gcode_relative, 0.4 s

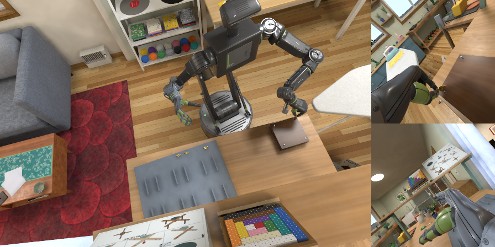R 317 -399 1210, 79 61 -8, 60 -73 32, 96, tips 15 -12 123, 21 106 124, 4 106 125, -13 107 122, -28 104 102. L 509 174 931, 8 5 -100, -68 -73 -9, 0, tips 16 -39 124, 17 -52 126, 6 -45 63, -10 -43 56, -22 -42 51. Base. Camera 813 -540 2226, -42 7 -91, 44 89 -14

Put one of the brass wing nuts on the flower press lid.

T2 G91 G1 X-0.6 Y1.7 Z-3.1 A0.6 B0.0 C0.0 S0.2
